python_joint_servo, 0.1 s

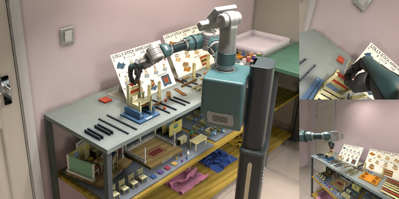R joints 104 62 -103 119 51 -78 84, 558 -235 175, 12 -4 -99, 93 -35 13, 0, tips 15 41 124, 23 53 126, 6 53 125, -10 43 56, -22 42 51. Torso joints 659. Base. Camera -282 1581 1037, 35 -83 -43, -92 -39 1
arm.servo_j([1.809, 1.074, -1.801, 2.072, 0.885, -1.359, 1.461])
arm.gripper.move(0.000)
arm.move_thumb(0.015, 0.041, 0.124)
arm.move_index(0.023, 0.053, 0.126)
arm.move_middle(0.006, 0.053, 0.125)
arm.move_ring(-0.010, 0.043, 0.056)
arm.move_little(-0.022, 0.042, 0.051)
torso.move(0.659)
base.move(0.000, 0.000, 0.000)

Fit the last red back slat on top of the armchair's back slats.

arm.servo_j([1.799, 1.072, -1.802, 2.064, 0.889, -1.352, 1.459])
arm.move_thumb(0.016, 0.055, 0.119)
arm.move_index(0.021, 0.044, 0.122)
arm.move_middle(0.006, 0.048, 0.122)
